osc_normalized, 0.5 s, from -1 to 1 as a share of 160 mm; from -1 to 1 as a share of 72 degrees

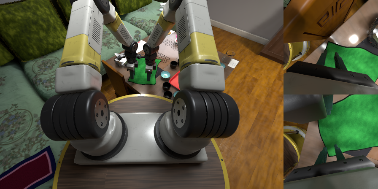R 605 -65 670, 0 0 -100, 98 -18 0, 30. L 627 60 670, 0 0 -100, 98 -17 0, 30. Camera -62 -1 1391, 58 -1 -82, -1 -100 0

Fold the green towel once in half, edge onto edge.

[-0.077, -0.210, -0.171, 0.000, 0.001, -0.007, 0.46, -0.010, 0.115, -0.174, 0.000, 0.001, -0.007, 0.45]
